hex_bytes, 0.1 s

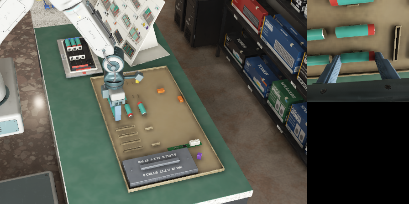R -96 1076 1197, 1 100 0, 30 0 -95, 64. Base. Camera 1105, 2 65 76, 100 -4 0

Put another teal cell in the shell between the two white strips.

7FC7EF79A80080080082C800800800
